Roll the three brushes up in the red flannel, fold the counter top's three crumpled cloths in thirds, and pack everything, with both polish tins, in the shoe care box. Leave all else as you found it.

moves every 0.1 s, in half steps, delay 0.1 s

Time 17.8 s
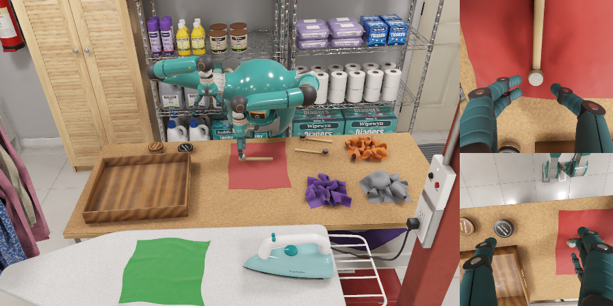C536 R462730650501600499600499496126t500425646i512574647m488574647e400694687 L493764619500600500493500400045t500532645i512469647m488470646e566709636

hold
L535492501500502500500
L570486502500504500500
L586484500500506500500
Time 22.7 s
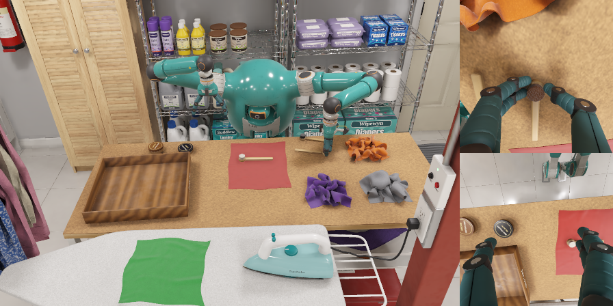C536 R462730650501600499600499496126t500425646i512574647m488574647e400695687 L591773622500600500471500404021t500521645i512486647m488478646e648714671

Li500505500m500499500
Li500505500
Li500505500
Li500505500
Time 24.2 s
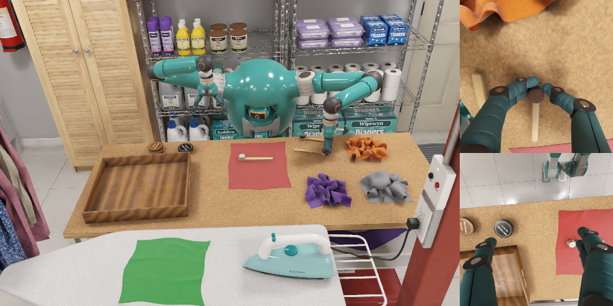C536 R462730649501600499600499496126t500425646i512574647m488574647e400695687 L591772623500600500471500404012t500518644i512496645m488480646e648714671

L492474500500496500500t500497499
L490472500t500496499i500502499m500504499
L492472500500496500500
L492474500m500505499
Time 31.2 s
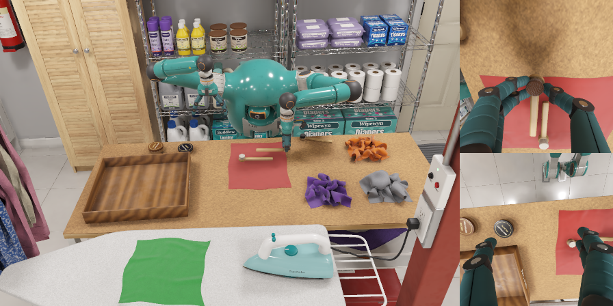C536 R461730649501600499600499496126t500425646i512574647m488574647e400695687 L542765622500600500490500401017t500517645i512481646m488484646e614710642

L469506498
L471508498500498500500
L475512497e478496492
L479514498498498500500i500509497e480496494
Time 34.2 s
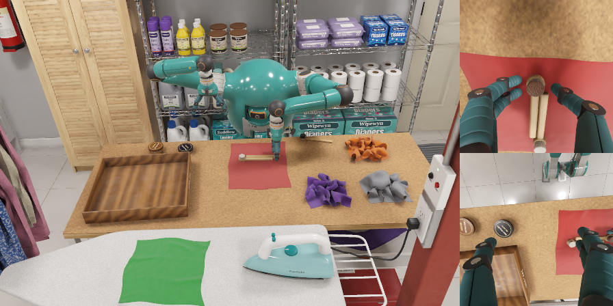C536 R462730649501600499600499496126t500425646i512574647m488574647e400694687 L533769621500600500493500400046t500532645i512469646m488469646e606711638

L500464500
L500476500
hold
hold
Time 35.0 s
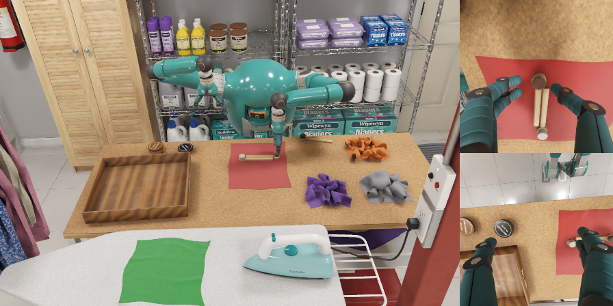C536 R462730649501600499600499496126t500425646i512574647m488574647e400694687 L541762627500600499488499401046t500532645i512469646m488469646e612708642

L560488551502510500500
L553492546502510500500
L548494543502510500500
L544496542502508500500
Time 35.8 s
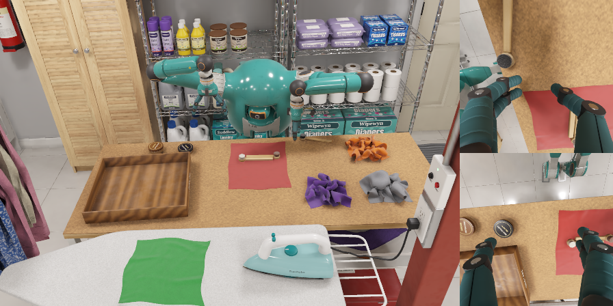C536 R461730650501600499600499496126t500425646i512574647m488574647e400695687 L560761644500600500476500403046t500532645i512469646m488469646e634706657

L532508534502508500500
L529510533500508500500
L527510529500506500500
L522514528500506500500
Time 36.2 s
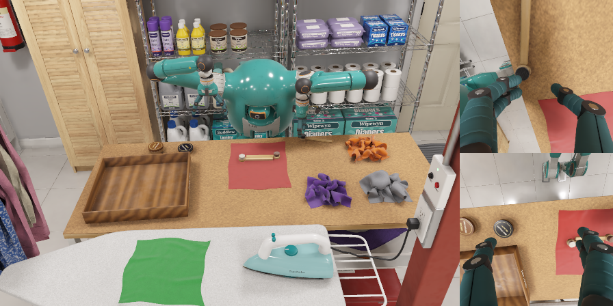C536 R462730650501600499600499496126t500425646i512574647m488574647e400695687 L567763652500600500471500404046t500532645i512469646m488469646e640707663

L517516525502506500500
L512510516
hold
hold
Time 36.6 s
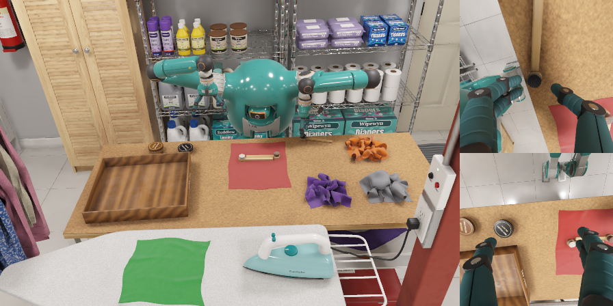C536 R461730650501600499600499496126t500425646i512574647m488574647e400695687 L569765655500600500469500405046t500532645i512469646m488469646e643708666

hold
L502510502
L503520504
L503518505e505528493
L503510504e503546485
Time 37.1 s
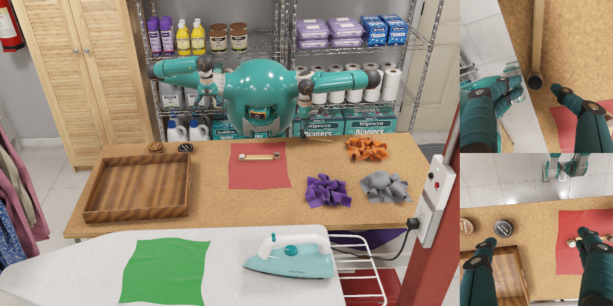C536 R462730650501600499600499496126t500425646i512574647m488574647e400695687 L569768656500600501469500405046t500532645i512469646m488469646e644711666

Le504536489
hold
hold
hold
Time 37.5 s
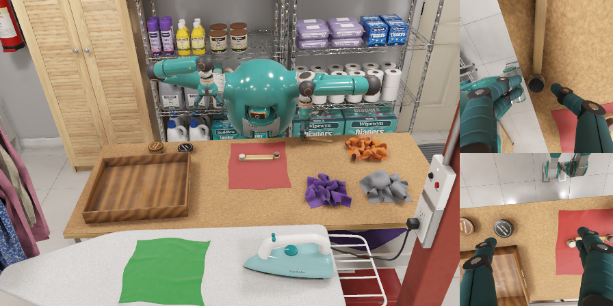C536 R462730649501600499600499496126t500425646i512574647m488574647e400695687 L570769656500600500469500405046t500532645i512469646m488469646e644715664

L500506498502500498500
L500512498505502497500
L502516498508502498500
L502516498508500498500
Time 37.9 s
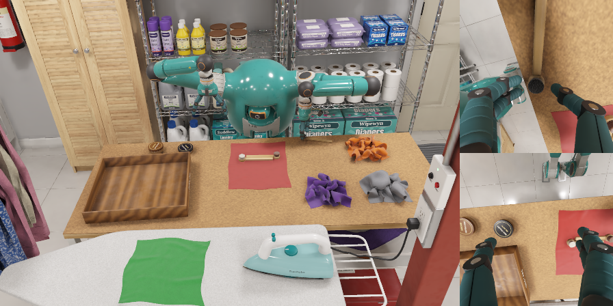C536 R461730649501600499600499496126t500425646i512574647m488574647e400695687 L570771656501600504468504405046t500532645i512469646m488469646e643717663

L500514498505500497500
L500512498505500497500
L500508500
hold
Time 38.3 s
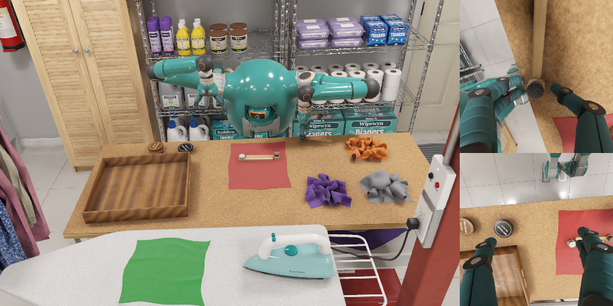C536 R461730649501600499600499496126t500425646i512574647m488574647e400695687 L570773655503600508468508405046t500532645i512469646m488469646e642718661

hold
Lt500496500i500504500m500504500
hold
Lt500496500i500505500m500504500
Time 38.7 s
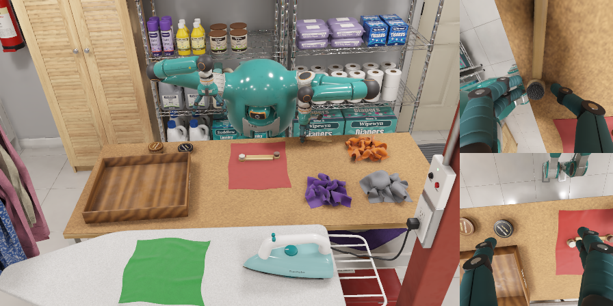C536 R462730649501600499600499496126t500425646i512574647m488574647e400695687 L570773655503600508468508406040t500529645i512472646m488472646e642718661

Lt500496500i500505500m500504500
Lt500496500i500504500m500504500
Lt500496500i500504500m500504500
Lt500496500i500504500m500504500
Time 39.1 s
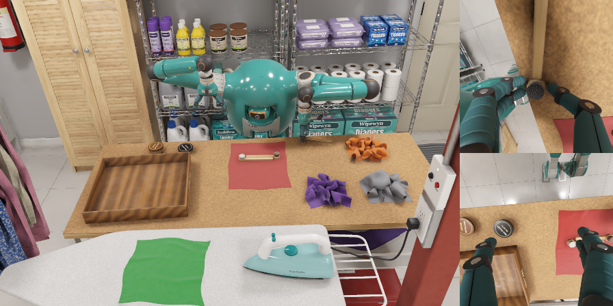C536 R462730649501600499600499496126t500425646i512574647m488574647e400695687 L570773655503600508468508405031t500525645i512476646m488476646e642718661

Lt500496500i500504500m500504500
Lt500496500i500504500m500504500
Lt500496500i500504500m500504500
Lt500496500i500504500m500504500
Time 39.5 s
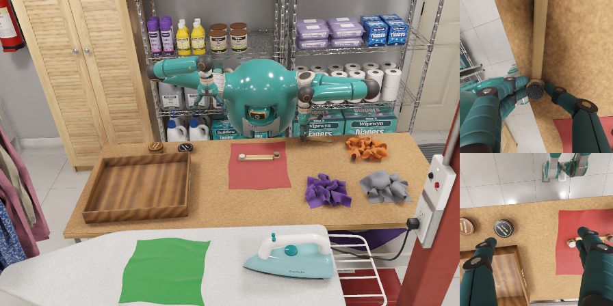C536 R462730649501600499600499496126t500425646i512574647m488574647e400695687 L570773655503600508468508405024t500521645i512480646m488480646e642718661

Lt500501500i500504500m500499500
Lt500501500i500504500m500499500
Li500504500
Li500504500
Lt500499500i500501500m500501500
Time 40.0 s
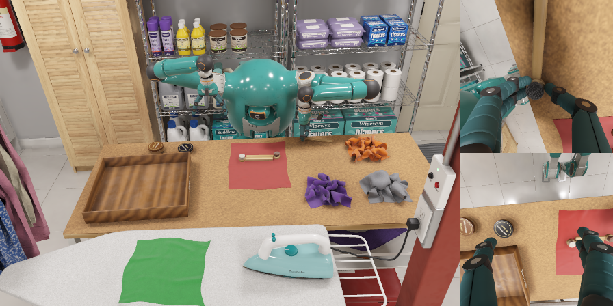C536 R462730650501600499600499496126t500425646i512574647m488574647e400695687 L570773655503600508468508405021t500521645i512485646m488480646e642718661

Lt500495499i500502499m500504499
Li500502499
Lt500495499i500503499m500504499
Lt500495498i500504498m500504499
hold
Li500504499
Lt500495499i500504499m500505499
L500500500t500494499
L500488498
L497474496t500494498i500505499
L495468497t500493497i500506498m500507498
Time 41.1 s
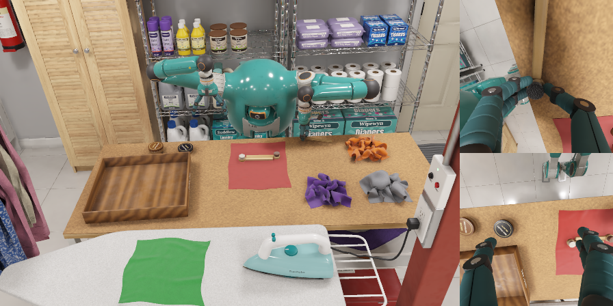C536 R462730649501600499600499496126t500425646i512574647m488574647e400695687 L570770655503600508468508405018t500519645i512486646m488481646e642717661

L495470497
L493474495t500492497i500506498m500508498
L491480494
L486486491
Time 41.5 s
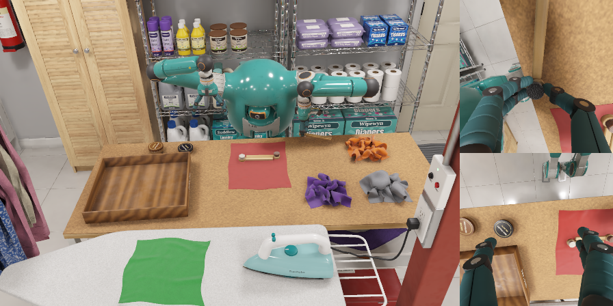C536 R462730650501600499600499496126t500425646i512574647m488574647e400695687 L568765654503600508468508406017t500518645i512487646m488482646e640715660

L479488488500498500500i500506498
L468490482500496500500
L458492476500496500500t500491497m500508497e460496463
L449494472500496500500e449492460
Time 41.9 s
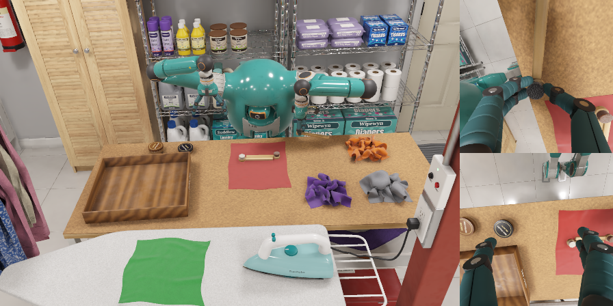C536 R462730650501600499600499496126t500425646i512574647m488574647e400695687 L561762650503600508470509405017t500518645i512487646m488482646e633715653

L441492470i500507498
L434492467500498500500
L431494463500496500500
L426494460498496500500t500490497
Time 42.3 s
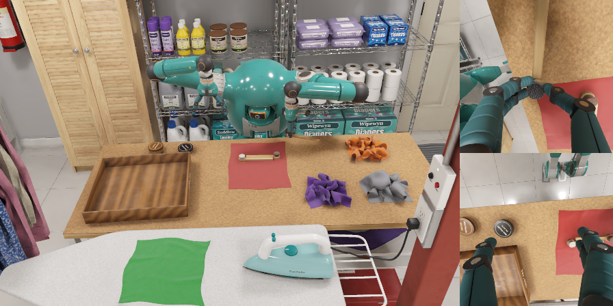C536 R462730649501600499600499496126t500425646i512574647m488574647e400694687 L547761643503600509473509404016t500518645i512487646m488482646e619715643

L424494461m500508497
L425496463498498500500
L425498463500496500500
L429498464500496500500
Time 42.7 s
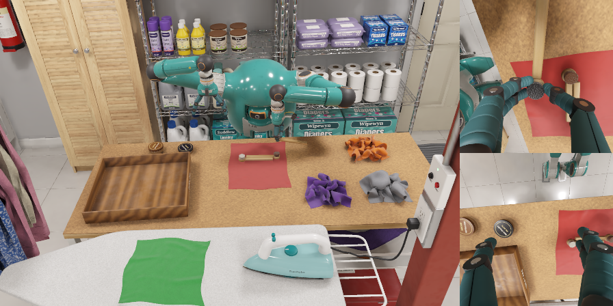C536 R462730649501600499600499496126t500425646i512574647m488574647e400694687 L533760636503600508474509404016t500518645i512487646m488482646e602715636

L433498465498496502500
L439498470
L443498473498498500500
L448500474
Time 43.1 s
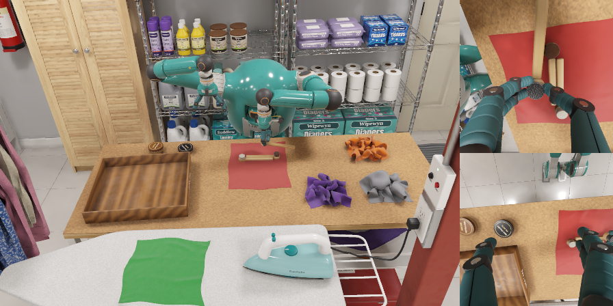C536 R462730649501600499600499496126t500425646i512574647m488574647e400694687 L518759629502600508477509403016t500518645i512487646m488482646e588715634

L450506476500498500500
L452510477500496500500
L455512479
L466514483498498500500
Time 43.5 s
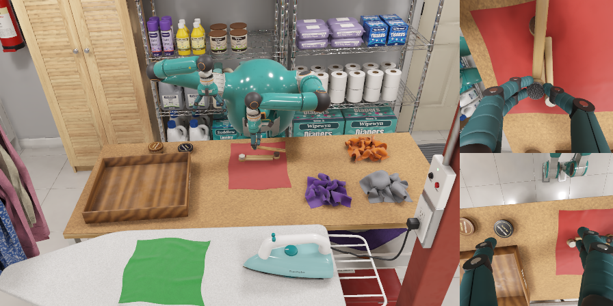C536 R462730649501600499600499496126t500425646i512574647m488574647e400694687 L506761623503600509479509403016t500518645i512487646m488482646e577716633

L477514488
L489516494
L496518499
L500518500
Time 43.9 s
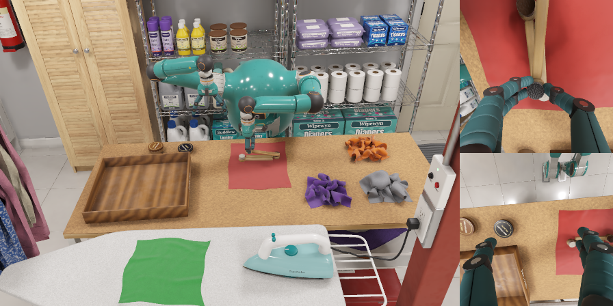C536 R462730650501600499600499496126t500425646i512574647m488574647e400695687 L503764621503600508479509403016t500518645i512487646m488482646e574717633

L500518500
L500512500
hold
hold
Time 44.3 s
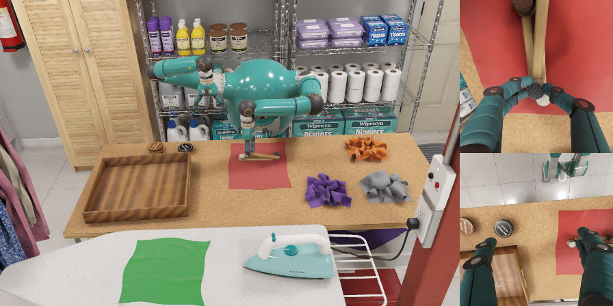C536 R462730649501600499600499496126t500425646i512574647m488574647e400695687 L503767621502600508479508403016t500518645i512487646m488482646e574719633

L502504500
L502508500500498500500
L502510500
L502508500
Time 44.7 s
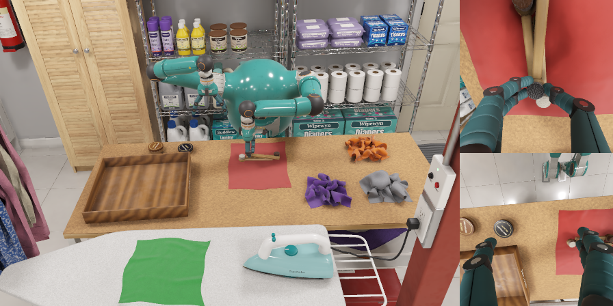C536 R462730649501600499600499496126t500425646i512574647m488574647e400695687 L503769621502600508480508402016t500518645i512487646m488482646e575719633

L502508500500498500500
L502508500
hold
hold
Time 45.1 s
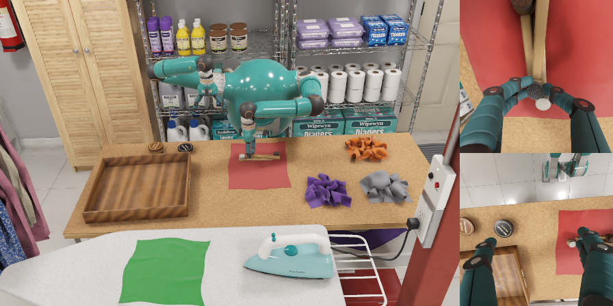C536 R462730650501600499600499496126t500425646i512574647m488574647e400695687 L503770621502600508481508402016t500518645i512487646m488482646e575720633

hold
Lt500493498i500505498m500507498
Lt500498499i500502499m500502499
Lt500501500i500499500m500499500
Lt500502500i500498500m500498500
Lt500504500i500496500m500497500
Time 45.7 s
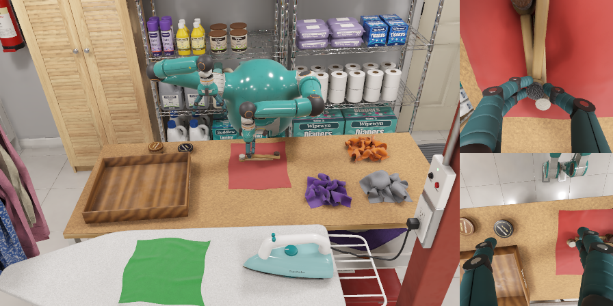C536 R462730650501600499600499496126t500425646i512574647m488574647e400695687 L504770621502600508481508402019t500519645i512486646m488480647e575720633

L500504500t500505500i500496500m500496500
Lt500512500i500484500m500489500
Lt500509500i500486500
Lt500506500i500490500m500495500
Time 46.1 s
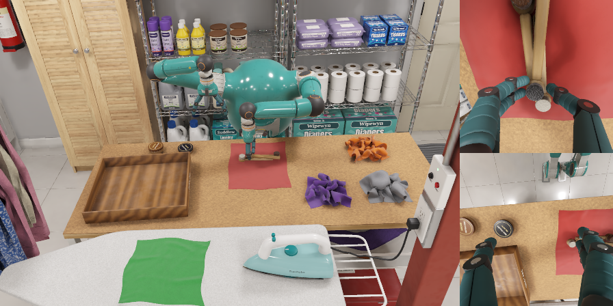C536 R462730649501600499600499496126t500425646i512574647m488574647e400695687 L504770621502600508481508402041t500530645i512473646m488470647e575720633

hold
L500498500
L500484500
L500468500
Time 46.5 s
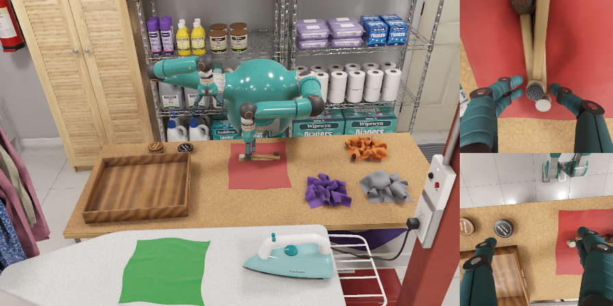C536 R462730649501600499600499496126t500425646i512574647m488574647e400695687 L504769621502600508481508402042t500530645i512471646m488470647e575720633

L500460500
L500462500
L500476500
hold
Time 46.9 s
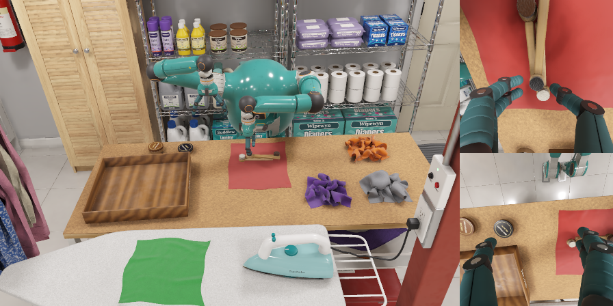C536 R462730650501600499600499496126t500425646i512574647m488574647e400695687 L504762621502600508481508402042t500530645i512471646m488470647e574716634

hold
hold
R510510498500488500500t500508500i500492500m500492500 L514498507498498500500t500496500i500505500m500505500
R520518498500474500500t500512500i500488500m500488500 L527494513498496500500
R526522497500470500500t500511500i500489500m500489500 L532494514498496502500t500496500m500505500
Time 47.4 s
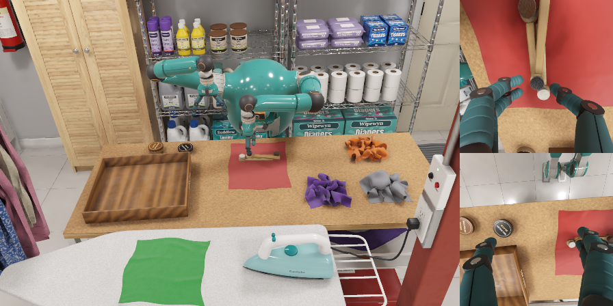C536 R463732649501600499600499502123t500429646i512570647m488570647e400695685 L505761622502600507482507402039t500529645i512473646m488472647e578715633

R526522497500470500500t500509499i500490499m500490499 L530496516498498500500t500500501i500500501m500501500
R522522497500470500500t500507500i500489500m500489500 L530496516498498500500t500497499i500503499m500503499e535488503
R522522497500470500500t500506500i500489500m500489500 L530496516498496500500t500498500i500501500m500502500
R522524497500470500500t500506500i500488500m500488500 L530496514498496500500t500496499i500503499m500503499
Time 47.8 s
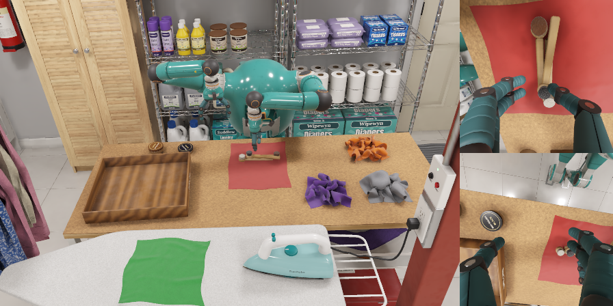C536 R468736649501600499597500525098t500441646i512556647m488556647e402694681 L512760625501600505484506401033t500526645i512476646m488476646e586713634

R522524495500470500500t500507500i500489500m500489500 L528498515498498500500t500494499i500505499m500505499
R522522495500470500500t500507500i500489500m500489500 L525498513498496500500t500499500i500501500m500501500
R522522497500470500500t500508500i500488500m500488500 L526498515498496500500t500497500i500503500m500503500
R520524498500470500500t500508500i500488500m500488500 L524498515498496500500t500502501i500498501m500498501
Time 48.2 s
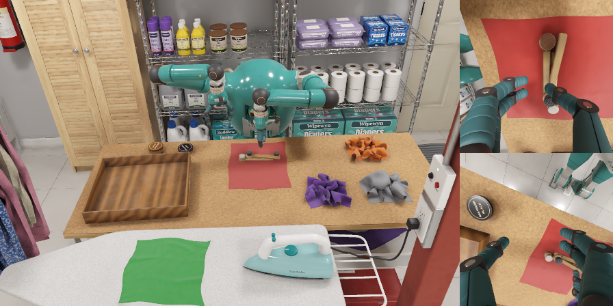C536 R473742648500600500589500546077t500448646i512543647m488543647e405695677 L518760628500600503487503401025t500522644i512479646m488479646e592713635

R520524496500470500500t500509500i500488500m500488500e511500485 L524500515498498498500t500502501
R520524496500470500500t500509500i500488500m500488500 L523500514498498498500
R520524498500470500500t500509500i500489500m500489500 L523498514496496501500
R518524498502470500500t500511500i500494500m500494500 L521498514m500499500
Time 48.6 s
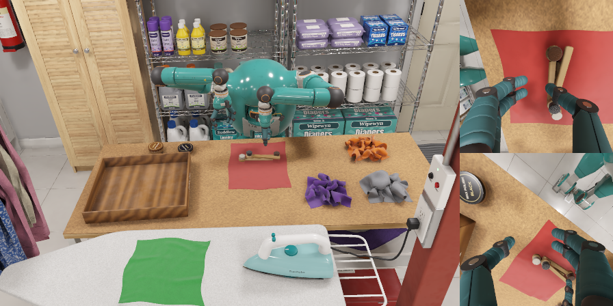C536 R477747647500600500576500565053t500459646i512529647m488529647e407696673 L523759632501600501489501401028t500524645i512478647m488478646e598712636

R518524498500470500500t500512500i500496500m500496500 L519500514498496500500
R518524496500472500500t500512500 L519502514
R516524497500476500500t500503499i500496499m500496499 L519504514500498500500
R516524497500478500500t500508498i500492498m500492498 L517506515500498500500
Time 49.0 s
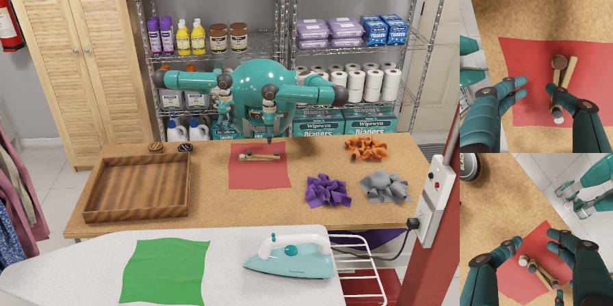C536 R481752647500600500560500580035t500472646i512524647m488524647e410698669 L528760635500600499491499400029t500524646i512478647m488477646e603712637

R516524499500476500500t500503499i500498499m500498499 L517506513500496500500
R516526499500476500500t500509498i500496499m500496499 L517508513
R516526499500476498500t500501501i500504501m500504501e512504487 L517512513502498500500
R516526499500476498500 L515514513
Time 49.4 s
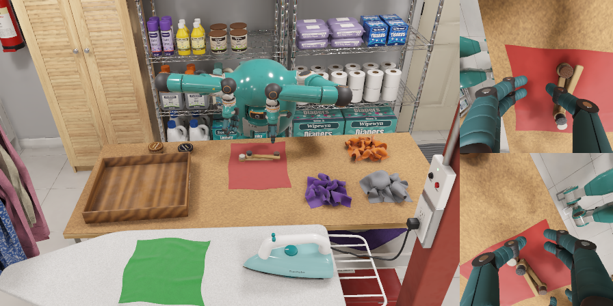C536 R485758646500600500545500590025t500477644i512519646m488519646e412700665 L532761638500600499493499400029t500524646i512478647m488477646e607713638

R516524497500478500500 L515516513500498500500
R514526497500478500500 L515518513500496500500
R514526497500476500500 L515518513
R514526499500476500500 L513520514500498500500
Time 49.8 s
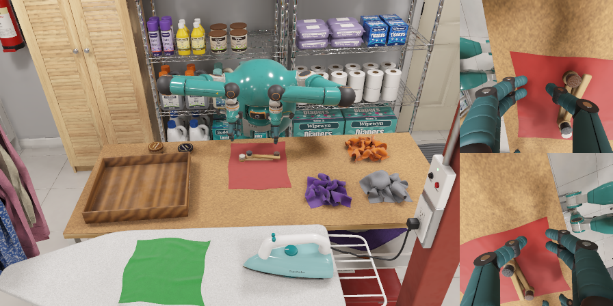C536 R488764646500600500528500596030t500476646i512523646m488523646e415702661 L535765641500600500496500400029t500524646i512478647m488477646e610715639

R514526497500476500500 L513522514500498500500
R512526498500478500500 L513522512500496500500
R512526498500480500500 L510520510
R508516500500486500500 L506512509
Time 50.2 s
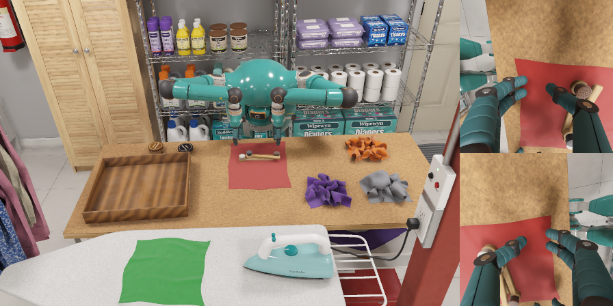C536 R491769645500600500511500599030t500476646i512523646m488523646e417705658 L538770643500600500498500400029t500524646i512478647m488477646e613717640

L503504504
hold
hold
R500506500 L500506498
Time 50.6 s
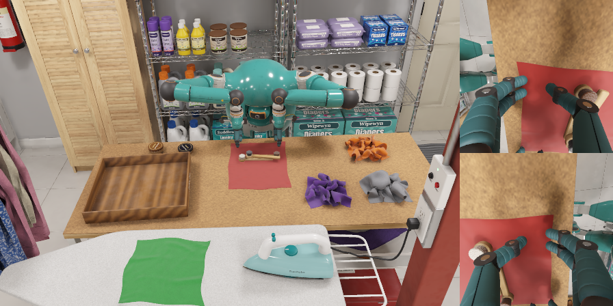C536 R492771645500600500507500600030t500476646i512523646m488523646e418706657 L538771644500600500498500400029t500524646i512478647m488477646e613717640

R500512500 L500512498
R500514500 L500514500
R500512500 L500512500
R500512500 L500512500
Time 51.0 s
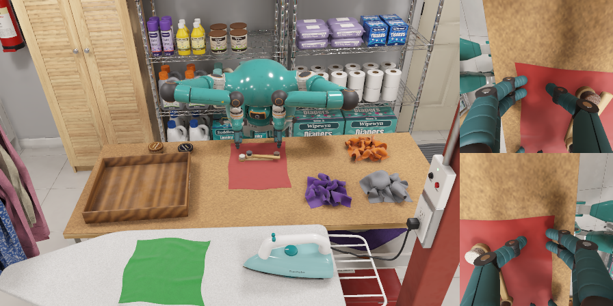C536 R492773645500600500507500600030t500476646i512523646m488523646e418707657 L538773644500600500498500400029t500524646i512478647m488477646e613719639

R500512500 L500512500
R500508500 L500508500
Li500499500
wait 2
R499504496t500503499i500499500m500499500 L500506498t500498499i500501500m500501500
R499504494t500508498i500495499m500495499 L501504496t500492498i500505499m500505499
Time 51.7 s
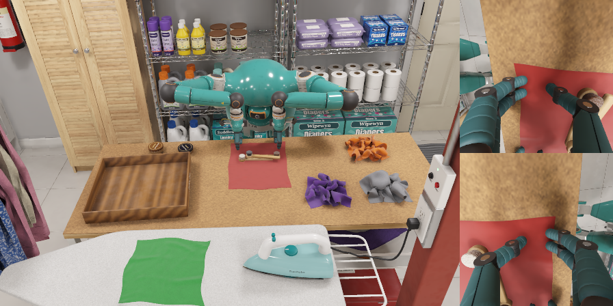C536 R492774645500600500507500600030t500476645i512523646m488523646e418708657 L538774644500600500498500400029t500524645i512478646m488477646e613719639

R499504494t500516495i500488497m500488497 L501504494t500484495i500511497m500512497
R498504492t500522491i500482494m500482494 L500504492t500478491i500517494m500518494
R498502492t500519491i500483494m500483494e500494502 L500502492t500481492i500516495m500517495
R499500494t500513494i500487496m500487496 L499500494t500490496i500511497
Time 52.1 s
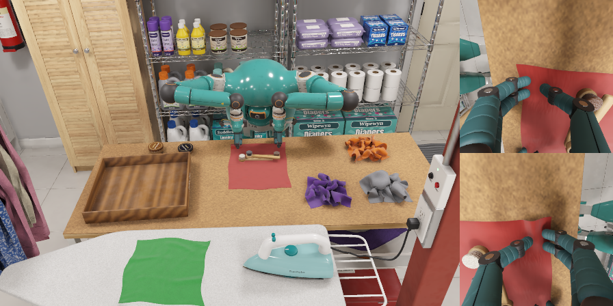C536 R491775644500600500507500600000t500496638i512508642m488509642e418708657 L538775643500600500498500400000t500504638i512492642m488492642e613720639

R501498494t500507498i500492498m500492498 L499498494t500511508i500495505m500495505
R499500494i500494499m500494499 L499500494t500509506i500493504m500494504
R499500494t500505499i500493498m500494499 L501500494t500509506i500494504m500495504
R499500494t500506498i500493498m500493498 L501500496t500502501i500499501m500499501
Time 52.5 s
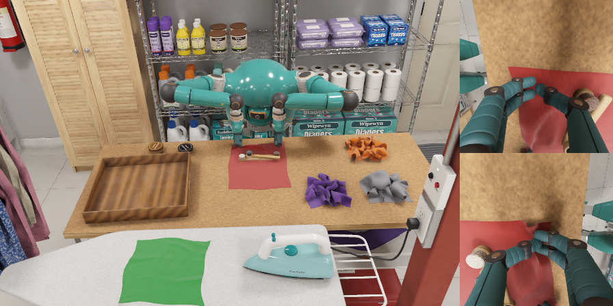C536 R491775643500600500507500600000t500500638i512504642m488504642e418707657 L538774641500600500498500400004t500510644i512489645m488489645e613720639

R501500496t500507497i500492497m500492497 L501502496t500493497i500506498m500506498
R501500496t500508497i500492497m500492497 L501502496t500483492i500513495m500513495
R499500496i500492497 L501502496t500481490i500515493m500516493
Rm500491497 Lt500486493i500512495
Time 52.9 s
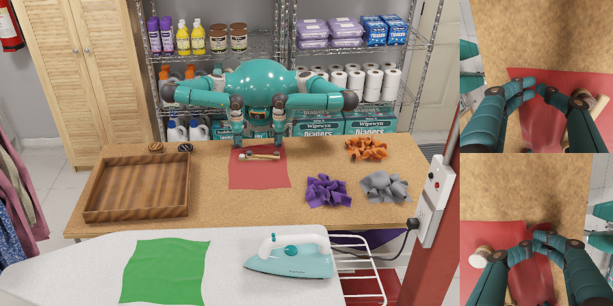C536 R491775642500600500507500600000t500501639i512502642m488504643e418708656 L538774641500600500498500400000t500503641i512495643m488495643e613720639

Rt500509496i500491497m500490496 Lt500507505i500496503m500496503
Ri500491496 Lt500506506i500497504m500498504
Rm500489495 Lt500504505i500499503m500499503
Rt500510495i500490496 Lt500500502i500501502m500502502
